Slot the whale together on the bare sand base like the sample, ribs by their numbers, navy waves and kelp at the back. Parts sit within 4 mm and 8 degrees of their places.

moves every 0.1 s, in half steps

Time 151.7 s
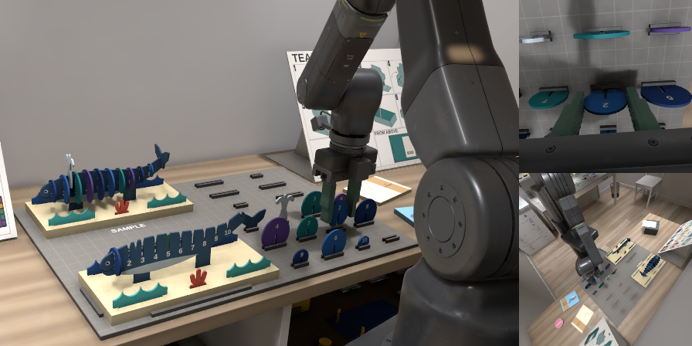C521 R546614501500600500579500561048e544477451

R475414478502468501500
R455420461500462500500
R439436448498460499500
R426454440500460500500
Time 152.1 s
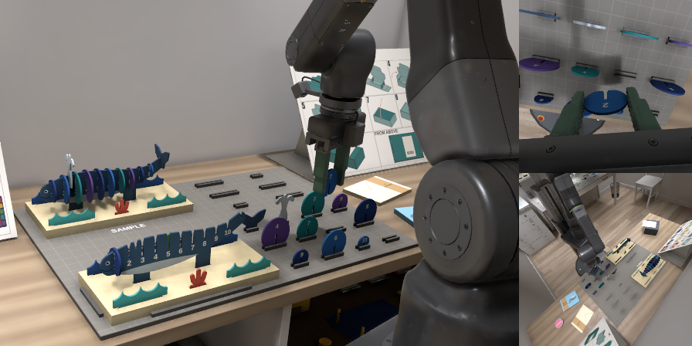C521 R537598494500600500560500580048e543467436

R422468434500460500500
R420478434499460502500
R418484433499460502500
R418488433500460500500
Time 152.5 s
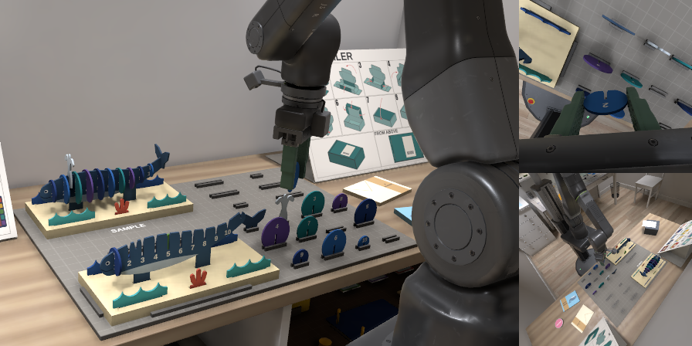C521 R520593480500600501534499594048e538463424

R418490433500460500500
R418492433497462501500
R418494433497460501500
R418494433499460502500
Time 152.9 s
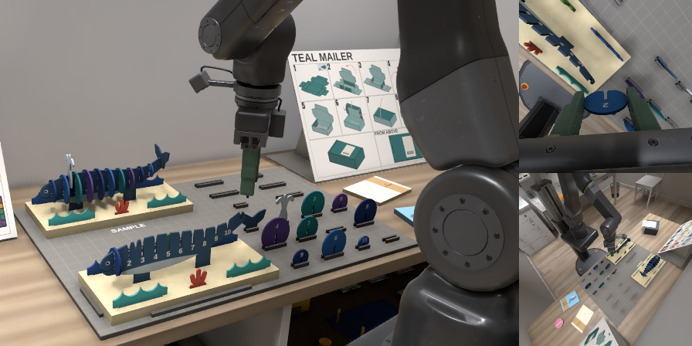C521 R502591466500600500505500600048e532461415

R419492431500460500500
R419492431500460500500
R418494433499462502500
R418496435499462502500
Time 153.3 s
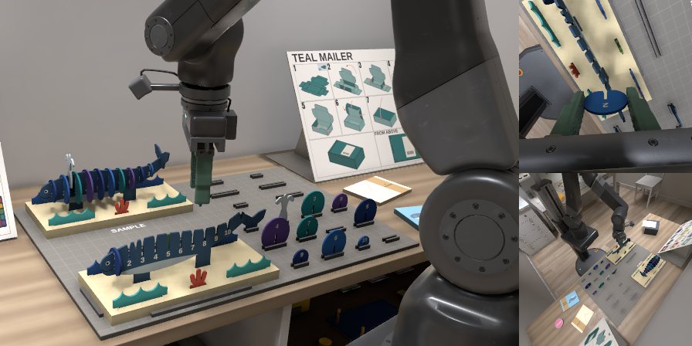C521 R484590452500600501476499597048e527462407

R419498435499460502500
R423510437498460499500
R432522443498464499500
R453536462499474502500
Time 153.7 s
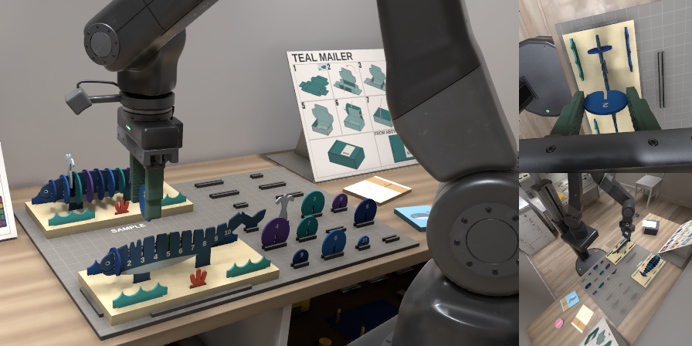C521 R467592439501600500449500586048e517464403

R478538483499484502500
R495524494499492502500
R501508498
hold
